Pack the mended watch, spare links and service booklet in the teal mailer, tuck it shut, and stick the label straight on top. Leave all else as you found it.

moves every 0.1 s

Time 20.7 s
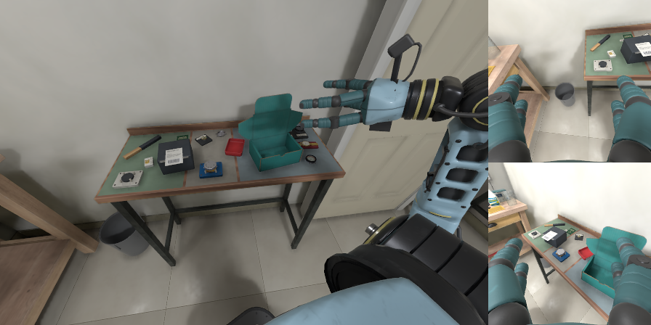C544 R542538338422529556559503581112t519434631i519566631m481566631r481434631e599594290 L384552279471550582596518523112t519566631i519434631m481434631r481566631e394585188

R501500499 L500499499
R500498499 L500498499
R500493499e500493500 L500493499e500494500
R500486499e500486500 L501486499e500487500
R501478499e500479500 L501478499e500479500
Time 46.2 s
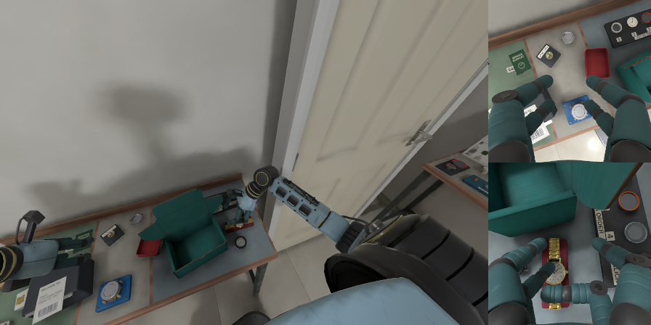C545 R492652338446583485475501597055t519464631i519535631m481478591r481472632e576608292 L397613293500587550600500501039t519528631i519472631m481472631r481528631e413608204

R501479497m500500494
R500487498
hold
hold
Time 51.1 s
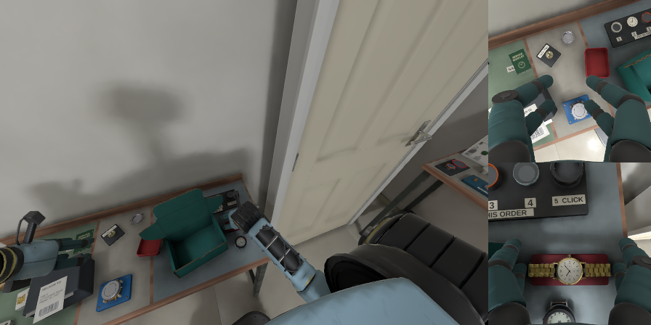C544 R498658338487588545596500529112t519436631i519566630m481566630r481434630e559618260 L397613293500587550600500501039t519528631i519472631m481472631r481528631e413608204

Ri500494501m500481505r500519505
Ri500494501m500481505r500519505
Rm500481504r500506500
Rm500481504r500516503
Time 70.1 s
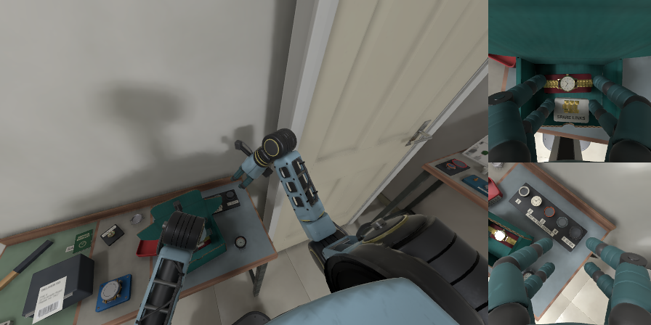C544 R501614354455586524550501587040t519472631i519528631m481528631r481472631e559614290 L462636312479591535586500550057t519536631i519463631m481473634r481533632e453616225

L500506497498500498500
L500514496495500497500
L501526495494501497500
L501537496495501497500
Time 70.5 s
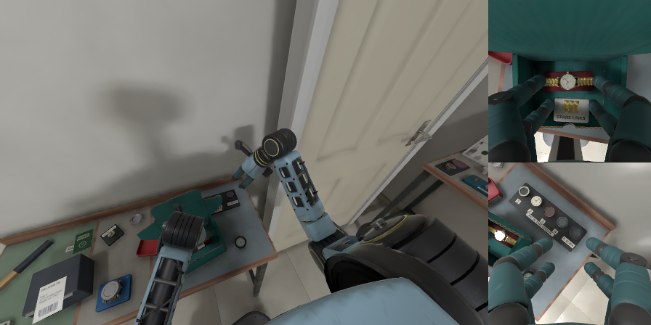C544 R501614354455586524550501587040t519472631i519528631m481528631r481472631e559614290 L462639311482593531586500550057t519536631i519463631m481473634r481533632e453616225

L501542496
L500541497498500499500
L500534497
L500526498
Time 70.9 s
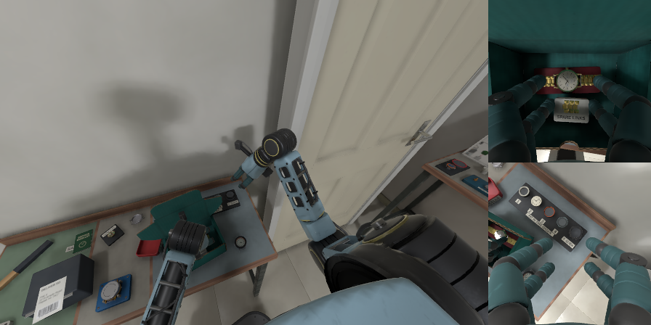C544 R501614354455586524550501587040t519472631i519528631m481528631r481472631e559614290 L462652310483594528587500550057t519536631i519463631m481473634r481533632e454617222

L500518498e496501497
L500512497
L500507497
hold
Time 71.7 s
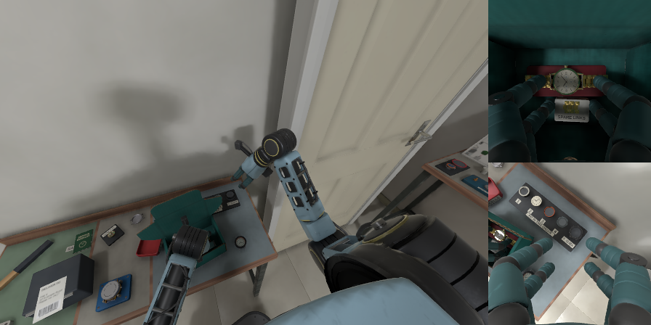C544 R501614354455586525550501587040t519472631i519528631m481528631r481472631e559614290 L462657310483594528587501550057t519536631i519463631m481474634r481533632e453617221

Lm500491500r500506500
Lm500484500r500510500
Lm500482500r500513499
Lm500481500r500507500
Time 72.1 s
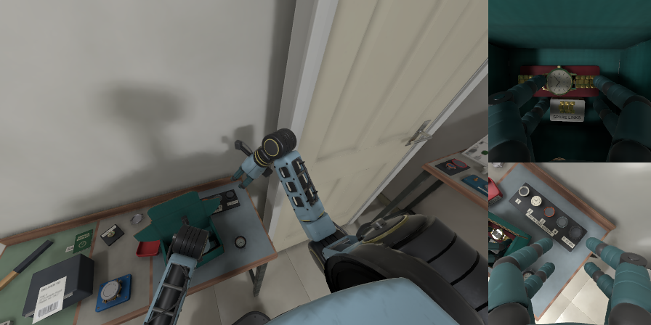C544 R501614354455586524550501587040t519472631i519528631m481528631r481472631e558614290 L462657310483594528587501550057t519536631i519463631m481463634r481543632e453617221

Lm500481498r500499500
Lm500484498r500495500
Lm500492499r500492500
Li500500499m500506501r500491500
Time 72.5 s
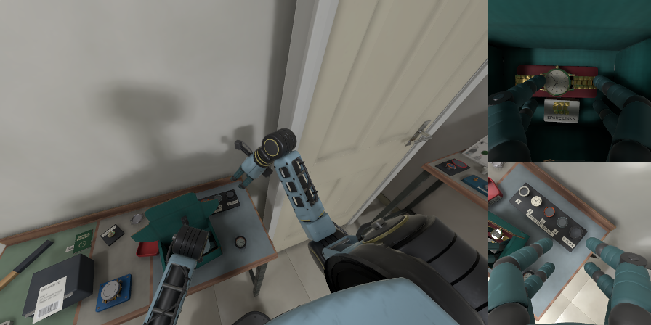C544 R501614354455586524550501587040t519472631i519528631m481528631r481472631e559614290 L462657310483594528587500550057t519536631i519463631m481447632r481539632e453617221

Lm500513502r500489500
Lm500513501r500489500
Lm500514500r500492500
Lm500519500r500499501
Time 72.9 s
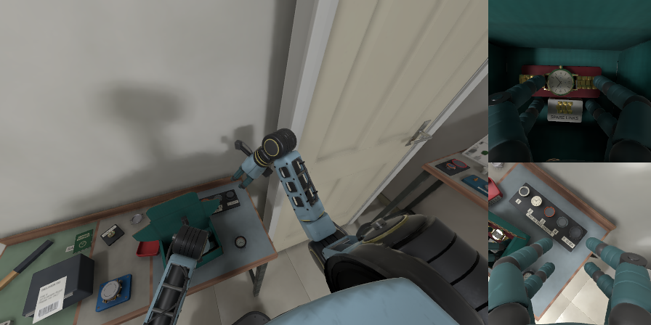C544 R501614354455586525550501587040t519472631i519528631m481528631r481472631e559614290 L462657310483594528587501550057t519536631i519463630m481458633r481530632e453617221

Lm500519499r500508501
Li500500501m500518499r500514500
Lm500512499r500516499
L500500499m500504500r500509499
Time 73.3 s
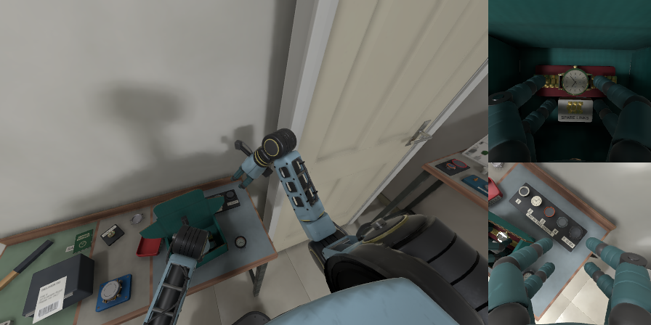C544 R501614354455586524550501587040t519472631i519528631m481528631r481472631e559614290 L462657310483594528587501550057t519536631i519463631m481474633r481541632e453617221

L500492499i500500499m500496501r500497500
L500480499t500501500i500499499m500492501r500491501
L500461499t500506500i500494499m500484499r500498500
L498445498i500495500m500484498r500502499
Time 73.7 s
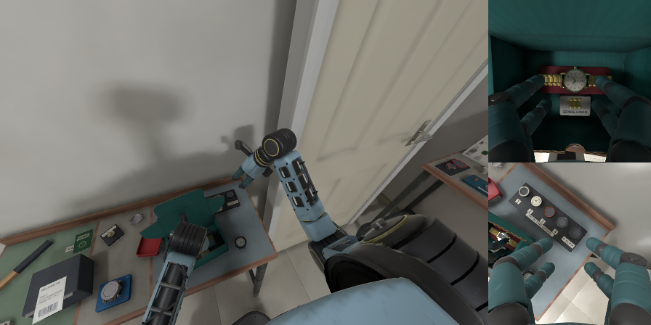C545 R501614354455586524550501587040t519472631i519528631m481528631r481472631e559614290 L462650310483594528587500550063t519539631i519461630m481465633r481539632e453617221

L487437491501500500500t500504500m500489498e495497510
L472438483502500501500e486499504
L452452471502501501500e475503487
L436468461503501502500m500500499e467505471
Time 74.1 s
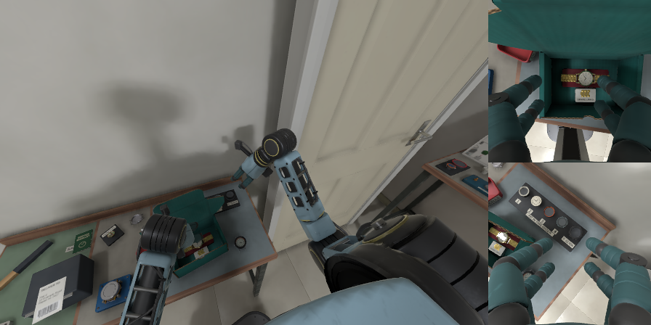C545 R501614354455586524550501587040t519472631i519528631m481528631r481472631e558614290 L453633305484594531587499549067t519542631i519458631m481457631r481542631e450617222

L424481455503501502500m500501500e463505458
L419488455504501503500e462503453
L415492462504501504500e463499456
L411496472504501504500e465495464
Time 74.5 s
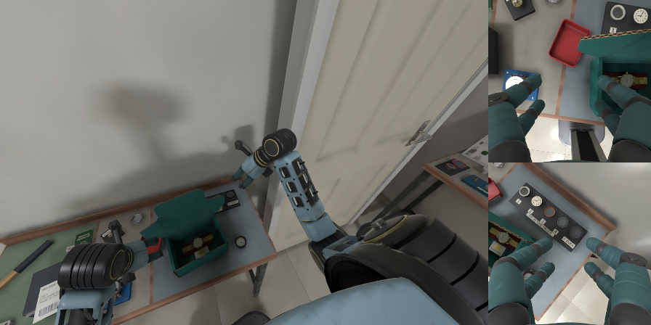C544 R501614354455586524550501587040t519472631i519528631m481528631r481472631e559614290 L429629293482592535588499548067t519542631i519458631m481458631r481542631e439618209

L409500487504501504500e466492477
L408504501505501504500e467491490
L410508515505501504500e467490505
L412512527505501504500e468489517
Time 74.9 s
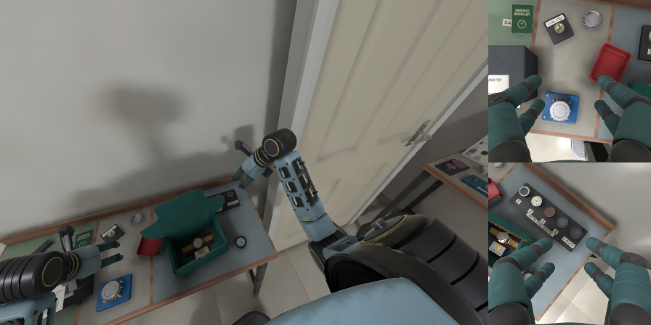C544 R501614354455586525550501587040t519472631i519528631m481528631r481472631e559614290 L400631293480590539589499547067t519542631i519458631m481458631r481542631e429615204

L416515536505501503500e469486528
L419516543505501503500
L422517546505500503500
L425517547505500503500
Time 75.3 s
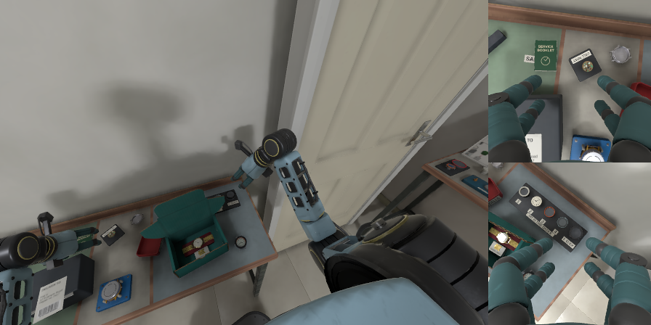C544 R501614354455586525550501587040t519472631i519528631m481528631r481472631e559614290 L375636307479588543589499546067t519542631i519458631m481458631r481542631e419611214

L430519545505500504500
L438520541505501503500
L454522530504501503500
L472521518
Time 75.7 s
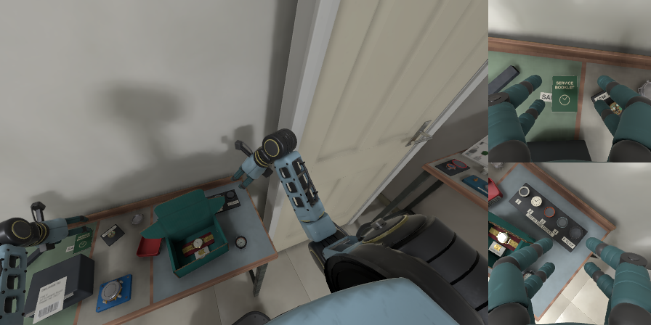C545 R502614354455586525550501587040t519472631i519528631m481528631r481472631e559614290 L356643319477585547590499545067t519542631i519458631m481458631r481542631e412602228

L487516508
hold
hold
hold
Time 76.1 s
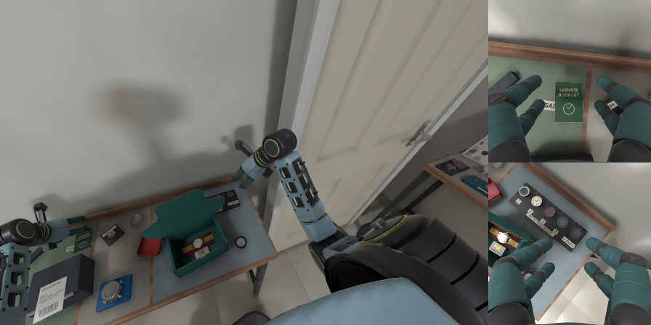C544 R502614354455586525550501587040t519472631i519528631m481528631r481472631e559614290 L354646321476585548590500545067t519542631i519458631m481458631r481542631e412600232

hold
hold
hold
L501506499
L500514499
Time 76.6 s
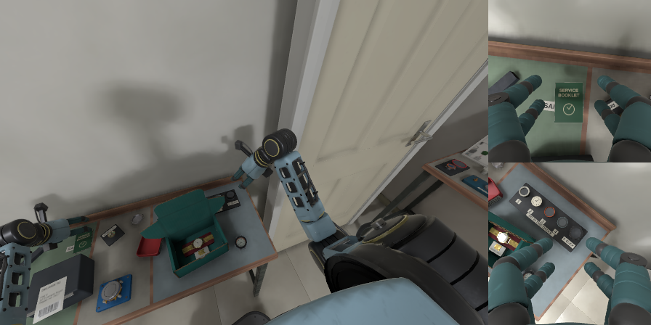C544 R502614354455586525550501587040t519472631i519528631m481528631r481472631e559614290 L354647321476584548590500545067t519542631i519458631m481458631r481542631e412600232

L500523499501499501500
L500527499
L500525499
L501519499
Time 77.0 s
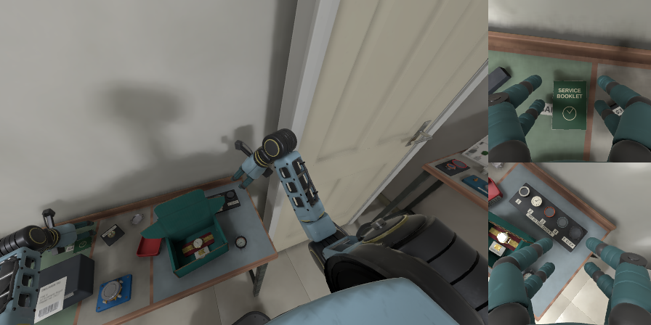C545 R502614354455586525550501587040t519472631i519528631m481528631r481472631e559614290 L354655321475584548589500545067t519542631i519458631m481458631r481542631e413600232

L501511499500500500500
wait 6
L501499499
hold
hold
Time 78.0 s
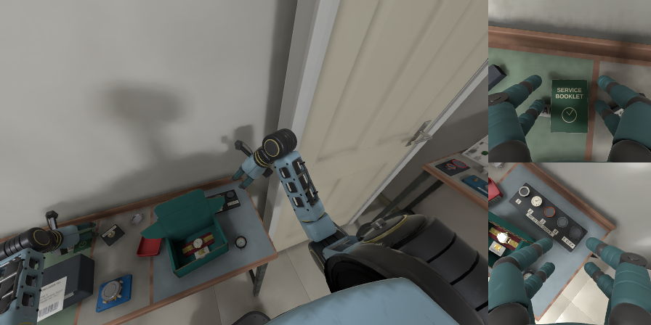C545 R502614354455586525550501587040t519472631i519528631m481528631r481472631e559614290 L354657321475584548589500545067t519542631i519458631m481458631r481542631e413600233

Li500500501m500516500r500484500
Lm500512502r500489502
Lm500518498r500482498
Lm500518497r500482497
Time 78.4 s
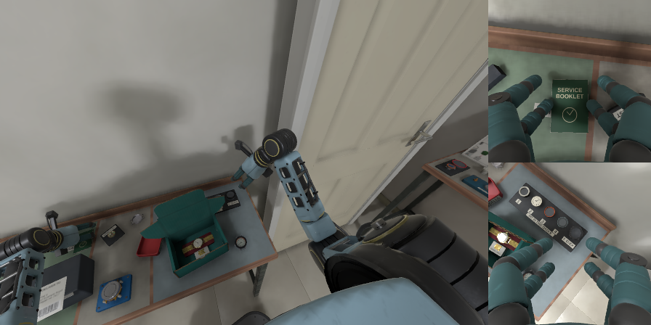C544 R502614354455586525550501587040t519472631i519528631m481528631r481472631e559614290 L354657321475584548589500545067t519542631i519458631m481470632r481530632e413600233

L501499499m500508499r500482496
Lm500512500r500482496
Lm500518495r500483495
Lr500483495
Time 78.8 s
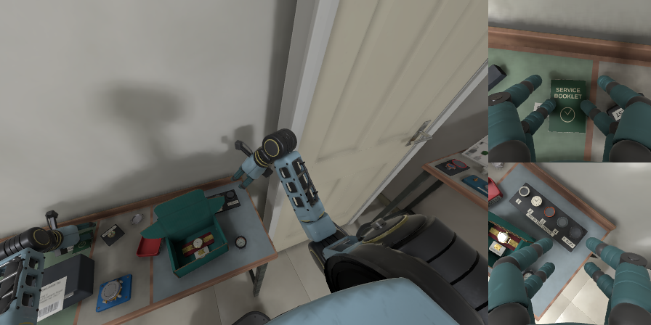C544 R501614354455586525550501587040t519472631i519528631m481528631r481472631e559614290 L354657321475584548589500545067t519542631i519458632m481473632r481523631e413600233

Lm500519494
Lr500482494
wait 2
L501491499
L501481499
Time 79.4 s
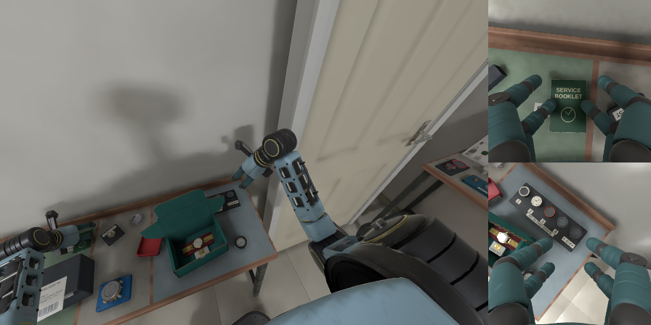C544 R501614354455586525550501587040t519472631i519528631m481528631r481472631e559614290 L354657321475584548589500545067t519542631i519458632m481474632r481524631e413600233

L501462499
L504448497
L516441490e496506483
L530442481
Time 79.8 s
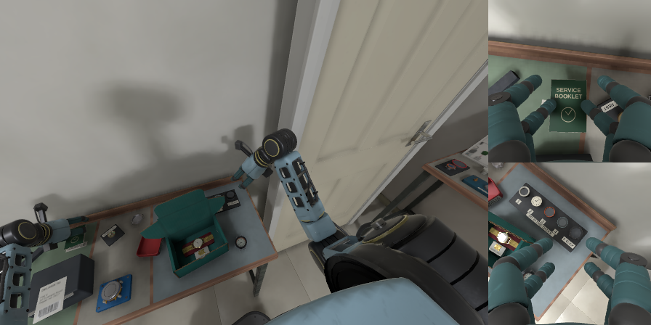C545 R502614354455586524550501587040t519472631i519528631m481528631r481472631e559614290 L355643320475584548589500545067t519542631i519458632m481474632r481524631e412601230

L547455469
L561469461
L570482455
L575490453500499500500
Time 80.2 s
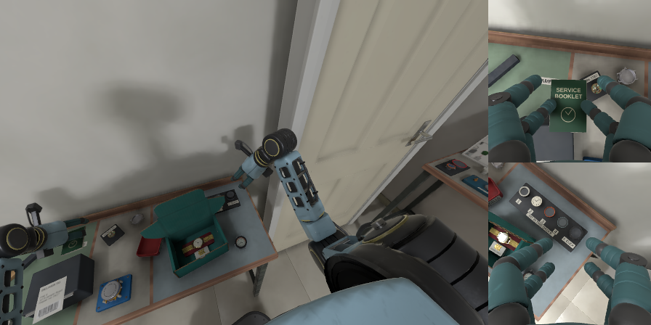C544 R502614354455586524550501587040t519472631i519528631m481528631r481472631e559614290 L371631310475584549589501545067t519542631i519458632m481474632r481524631e417609217

L578494454
L580497457499499499500e535517455
L582498463e535512461
L585500471e535509469
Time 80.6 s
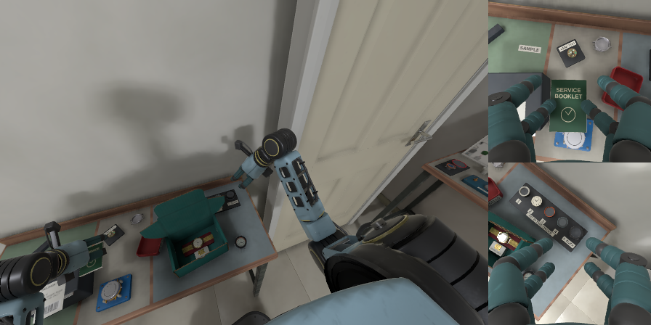C544 R501614354455586524550501587040t519472631i519528631m481528631r481472631e559614290 L395630296474584548589501546067t519542631i519458632m481474632r481524631e428615202

L588501483500499499500e537508481
L589503496500499499500e537508495
L587505511e536508511
L585507524e535507526
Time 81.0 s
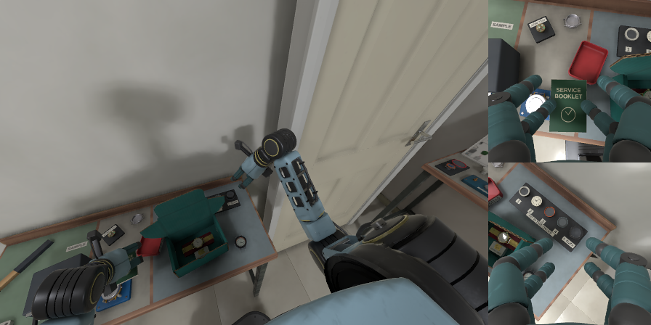C544 R501614354455586525550501587040t519472631i519528631m481528631r481472631e559614290 L422631294474584548588501547067t519542631i519458632m481474632r481524631e439618199

L581508536500499499500e535504538
L577508542e535501544
L571508544e534497545
L565507542e531495542
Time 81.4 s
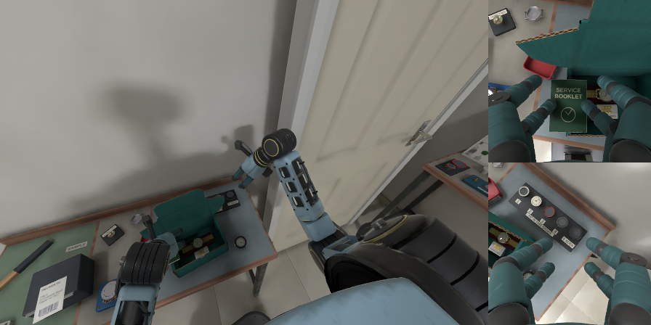C544 R501614354456586525550501587040t519472631i519528631m481528631r481472631e559614290 L447634305473584547587501549067t519542631i519458632m481474632r481524631e450619211

L552506534e524494535
L538504524e513494527
L522502514e504496516
hold
